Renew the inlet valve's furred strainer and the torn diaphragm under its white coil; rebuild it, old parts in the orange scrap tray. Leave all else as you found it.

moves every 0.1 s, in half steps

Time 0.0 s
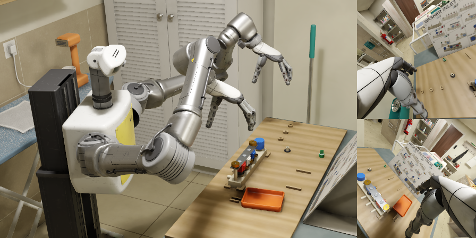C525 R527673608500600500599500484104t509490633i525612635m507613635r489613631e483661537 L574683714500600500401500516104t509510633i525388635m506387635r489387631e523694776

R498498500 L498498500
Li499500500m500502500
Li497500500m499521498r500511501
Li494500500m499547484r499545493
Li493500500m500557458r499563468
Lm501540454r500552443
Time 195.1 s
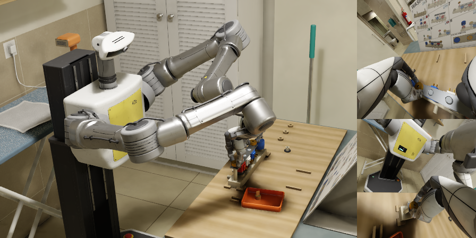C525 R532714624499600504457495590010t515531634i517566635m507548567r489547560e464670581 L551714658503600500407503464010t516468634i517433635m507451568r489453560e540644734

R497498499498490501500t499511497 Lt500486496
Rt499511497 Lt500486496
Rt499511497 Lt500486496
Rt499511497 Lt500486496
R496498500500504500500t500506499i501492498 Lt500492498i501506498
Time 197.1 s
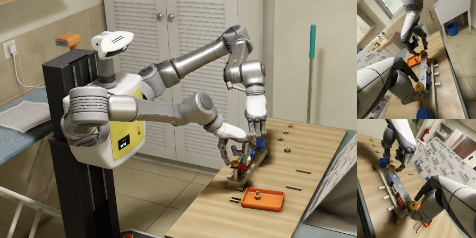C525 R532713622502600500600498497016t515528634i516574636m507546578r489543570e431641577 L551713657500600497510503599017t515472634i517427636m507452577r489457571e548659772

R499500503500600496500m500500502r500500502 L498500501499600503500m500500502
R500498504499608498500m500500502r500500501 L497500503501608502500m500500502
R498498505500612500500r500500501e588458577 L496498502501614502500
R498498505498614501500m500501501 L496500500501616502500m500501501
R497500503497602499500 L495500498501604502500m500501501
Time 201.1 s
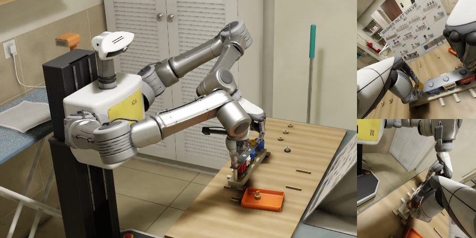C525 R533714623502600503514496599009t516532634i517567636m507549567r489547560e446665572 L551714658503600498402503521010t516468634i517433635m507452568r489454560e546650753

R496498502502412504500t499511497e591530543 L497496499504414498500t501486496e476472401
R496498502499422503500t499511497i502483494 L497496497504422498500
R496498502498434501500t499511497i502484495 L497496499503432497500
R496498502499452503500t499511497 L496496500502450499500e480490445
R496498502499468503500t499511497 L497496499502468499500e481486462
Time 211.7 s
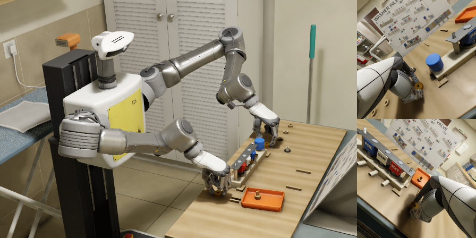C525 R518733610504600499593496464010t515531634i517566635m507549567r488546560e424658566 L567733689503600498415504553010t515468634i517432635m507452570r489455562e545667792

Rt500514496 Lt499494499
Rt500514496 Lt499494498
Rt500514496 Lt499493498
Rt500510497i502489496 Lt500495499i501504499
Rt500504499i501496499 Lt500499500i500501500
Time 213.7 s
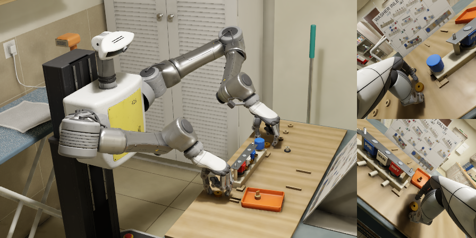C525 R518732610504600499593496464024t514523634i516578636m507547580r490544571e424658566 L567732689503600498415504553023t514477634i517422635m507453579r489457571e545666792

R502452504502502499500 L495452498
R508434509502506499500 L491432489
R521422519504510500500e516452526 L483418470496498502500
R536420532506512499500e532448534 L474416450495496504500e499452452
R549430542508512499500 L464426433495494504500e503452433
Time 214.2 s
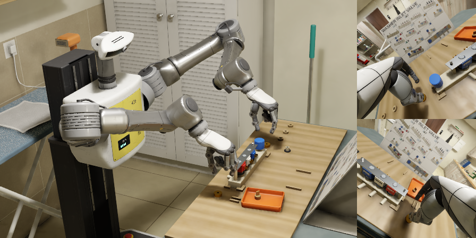C525 R522717614504600502591497459024t514523634i516578636m507547580r490544571e425649571 L564716683502600496414504552023t514477634i517422635m507453580r489457571e543658789

R554446544508510499500 L456442419497494503500
R547472538505508498500 L450464411497494503500
R534498529 L450482411497494503500
R516522517 L456502425497496503500
R503536507 L466518443496498502500e509502435
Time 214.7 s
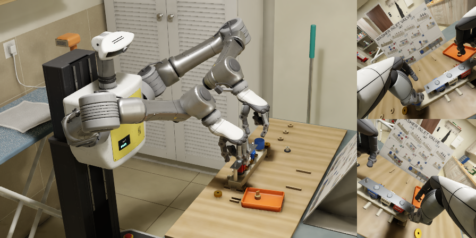C525 R533713623505600506588498453024t514523634i516578636m507547580r490544571e437645577 L552709660498600493412501547023t514477634i517422635m507453579r489457571e546651766

R498534501 L480534469
R498526501 L492540491
L498536501
R499504503 L499526503
L499514503
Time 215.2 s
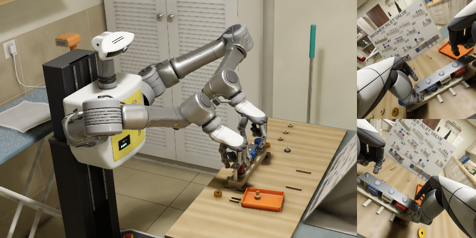C525 R533718623506600506588498453024t514523634i516578636m507547580r490544571e439648576 L551717657498600492412502547023t514477634i517422635m507453579r489457571e548655761

hold
hold
hold
Rt500504500i500495500 L498498501t501495500i500502500
Rt501505500i500494500 Lt501494500i500504500
Rt501505500i500494500 Lt501494500
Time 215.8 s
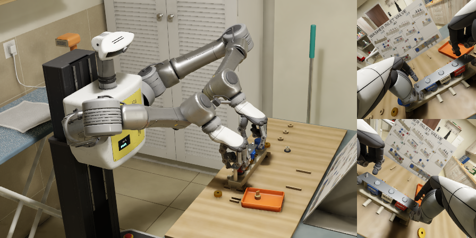C525 R533718623506600506588498453018t515527634i516574636m507547580r490544571e439648576 L551718657498600492412502547018t515472634i517424635m507453579r489457571e548655761

Rt501504500i501494500 Lt501495500i500504500
Rt501504500i501494500 Lt501495500i500504500
Rt500499500i501494500 Lt500501500i500504500
Rt500502499i500496499 Li500504500
Rt501508498i501493497m500500498r500500498 Lt501496499i500501500
Rt501511497i501492497m500500496r500500497 Lt501490498i500505499m500500499r500500499
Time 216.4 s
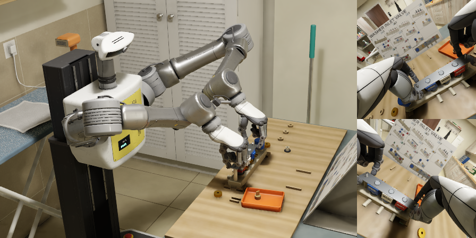C525 R533718623506600506588498453014t515528634i517568635m507547579r490544570e439648576 L551718657498600492412502547014t515471635i517429636m507453579r489457571e548655761

Rt501510498r500500497 Lt501488498i501507498m500500496r500500497
Rt501509498m500500497r500500497 Lt501490498
Rt501509498m500500497r500500497 Lt501490498i501508498m500500497r500500497
Rt501509498m500500497r500500497 Lt501491498m500500497r500500497
Rt501509498m500500497r500500497 Lt501490498m500500497r500500497
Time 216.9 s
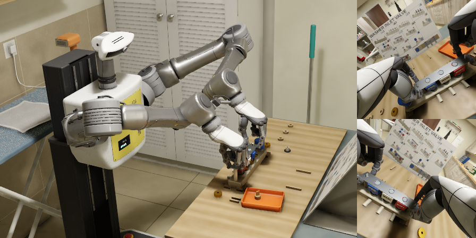C525 R533718623506600506588498453013t515529634i517569635m507548574r490544565e439648576 L551718657498600492412502547012t515469635i517429635m507453575r489457567e548655761

Rt501509498m500500497r500501497 Lt501490498m500500497r500500497
R498494501 L498494501t501490498m500500497r500499497
R498484501t501509498m500500497r500501498 L498484501t501490498m500500497r500499497
R498474501500502500500 L498474501t501490497m500500497
R497468503t501509498m500501498r499501498e495480509 L499468503t500490497m500499497r500499498
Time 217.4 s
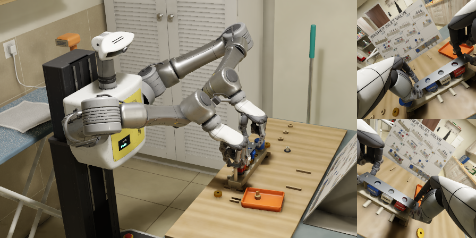C525 R533715623506600506588498453013t515529634i517569635m507548569r490545562e438647576 L551715657498600492412502547012t515469635i517429635m507453570r489456562e548654761

R499464503500500500500 L501464502t500490497
R503460501 L503460501t500491498r500498499
R515466495 L515466495t500491498
R536476488 L537476490t500491498e497494493
R563496484 L562496482t500491498e505508487
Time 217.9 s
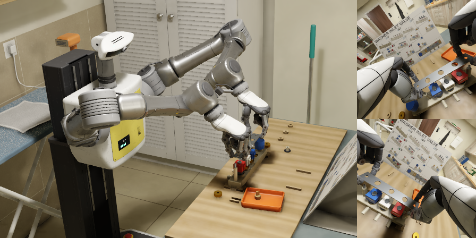C525 R536707622506600506588498453013t515529634i517569635m507549568r489546560e438643579 L554707656498600492412502547012t515469634i517429635m507452568r489454561e546651762

R583512479 L584510477t500491498e512522482
R594524474 L594524474t500491498e517534475
R594534474 L594532474t500491498e518538470
R590542476 L590542476t500491498e519544468
R585550476 L586552478t500491498e518548466
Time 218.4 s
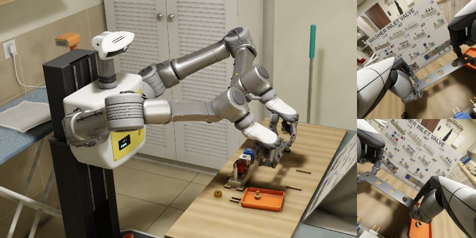C525 R559714615504600507588499453013t515529634i517569635m507549568r489546560e454650584 L578714650497600493412501547012t515469634i517429635m507452568r489453561e549658756

R578558479 L576560480t500491498
R564568483 L564568483t500491498
R543564488e544548511 L543564488t499491498
R521552493e527534506 L522552495t499491498
R505536498 L506536499t499491498
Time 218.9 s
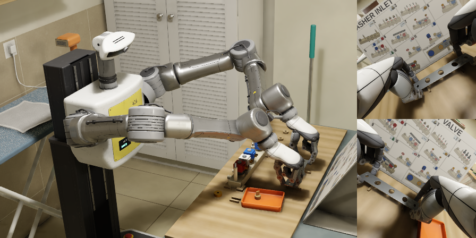C525 R574730611505600506588499453013t515529634i517569635m507549568r489546560e466660587 L592730645498600492412501547012t515469634i517429635m507452568r489453561e553669750

R498526501 L498524501t499491498
R498516501 L498514501t499491498
Lt499491498
Lt499491498i501509498
Lt499491498
Lt499491498
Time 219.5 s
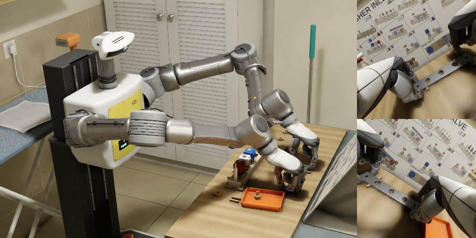C525 R574734611505600506588498453014t515529634i516569635m507549568r489546560e467663587 L593734646498600492412502547013t515469635i517428635m507452568r489453561e554671750

Rt500505499i500496499 Lt500495499i501504499
Rt500501500i500499500 Lt500499500i500499500
Rt500499500i500501500 Lt500501500
Rt500499500
Rt500499500i500501500 Lt500501500i500499500
Rt500499500i500501500 Lt500501500
Rt499495500i500505500m500500501r500500501 Lt499505500i500495500m500500501
Ri500507500m500499505r500498505 Lt499508500i500492500m500501506r500502505
Rm499500506r500499506 Lt498510499i500490500r500501506
Rt500499500m499500506r501499506 Lt499510499i500490500m499500507r500501506
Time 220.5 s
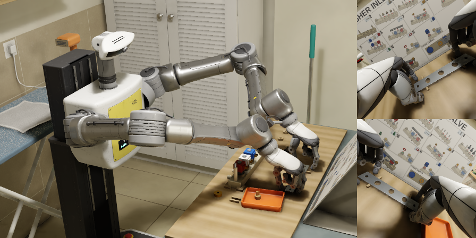C525 R574734611505600506588498453023t514523634i516576636m507548572r489545563e467663587 L593734646498600492412502547024t514476635i516421636m507453571r489455563e554671750

Rt500501500m500500506r501499506 Li500494500m499500506r500501505
Rm500500502 Lm500500505r500502504
Rm500500502 Lm500500503r500501503
Rm500500502r500500501 Lm500500502
Lr500500501
hold
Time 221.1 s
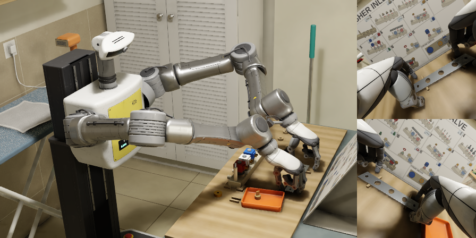C525 R574734611505600506588498453023t514524634i517578636m507548579r490543571e467663587 L592734646498600492412502547036t513485634i516413636m507453580r489457571e554671750

R496492502m500499501 L496494500
R496482502 L491486500
R494466501500498500500 L480468498
R487448499500496500500 L466450497502500499500
R471438499498490501500 L450434496504500498500e487456490
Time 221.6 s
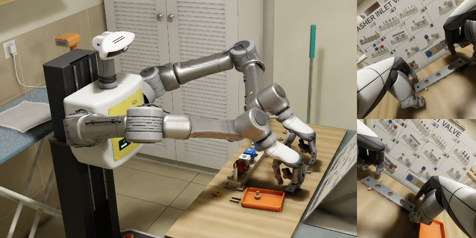C525 R573728611505600506589498454023t514524634i517578636m507547580r490543571e465660586 L589728645498600492412502547036t513485634i516413636m507453580r489457571e553668750

R451440497496484502500 L433422492503500497500e482446488
R433452497496478502500 L416422489503500497500
R424462496496476500500e434474468 L405432487505500498500
R421470493496474500500 L398446486505500498500
R419474494496474502500 L393460486505500498500
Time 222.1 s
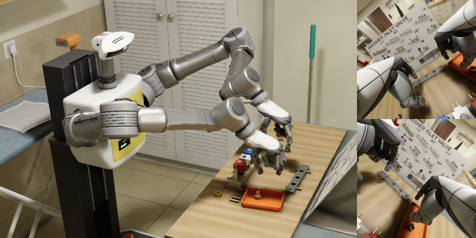C525 R557716610505600503596496471023t514524634i517578636m507547580r490543571e449652579 L568711643502600495412504547036t513485634i516413636m507453580r489457571e548655748

R417478495496476502500 L390478487505500498500
R418478497496476502500 L391496486505500498500e482472458
R420478498496476502500 L409516487e486484458
R425476498496478502500 L435532491
R436480499499484503500 L464542498
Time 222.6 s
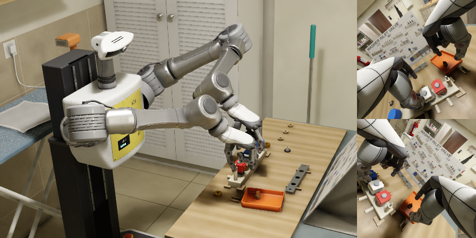C525 R535710608505600500600495493023t514524634i517578636m507547580r490543571e429650572 L544713639504600498412504547036t513485634i516413636m507453580r489457571e544649739

R454482498 L487546501
R471488499501496502500 L497542503
R487492501 L501532502
L499518503
L499508503
